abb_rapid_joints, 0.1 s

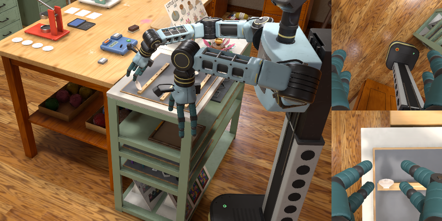R joints 68 43 -68 81 -129 82 -29, 627 -293 962, 37 -18 -91, -43 -90 1, 40, tips 19 -28 131, 19 28 131, -19 28 131, -19 -28 131. L joints -14 127 26 99 -53 91 -53, 431 349 1190, 0 0 -100, 24 -97 0, 112, tips 19 66 131, 19 -66 131, -19 -66 131, -19 66 131. Torso joints 737. Base. Camera 491 1308 1918, -1 -81 -59, -100 -1 3
T_ROB_R: MoveAbsJ [67.7,42.9,-67.9,81.2,-128.5,81.5,-29.3], vmax, fine, tool0;
T_ROB_R: g_MoveTo 40.1;
T_ROB_R: Set_thumb [18.8,-28.3,131.1];
T_ROB_R: Set_index [18.6,28.1,131.2];
T_ROB_R: Set_middle [-18.6,27.9,131.0];
T_ROB_R: Set_ring [-18.6,-28.0,131.1];
T_ROB_L: MoveAbsJ [-14.3,127.4,25.6,99.2,-53.1,90.6,-53.1], vmax, fine, tool0;
T_ROB_L: g_MoveTo 111.7;
T_ROB_L: Set_thumb [18.6,66.1,131.0];
T_ROB_L: Set_index [18.6,-66.1,131.0];
T_ROB_L: Set_middle [-18.6,-66.1,131.0];
T_ROB_L: Set_ring [-18.6,66.1,131.0];
Set_torso [737.3];
Set_base [0.0,0.0,0.0];

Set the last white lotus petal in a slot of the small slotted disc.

T_ROB_R: MoveAbsJ [66.1,42.5,-68.6,80.1,-129.5,79.2,-29.1], vmax, fine, tool0;
T_ROB_R: g_MoveTo 40.0;
T_ROB_R: Set_thumb [18.8,-28.4,131.1];
T_ROB_R: Set_index [18.6,28.2,131.2];
T_ROB_R: Set_middle [-18.6,27.2,131.0];
T_ROB_R: Set_ring [-18.6,-28.3,131.2];
Set_base [0.0,0.1,0.0];
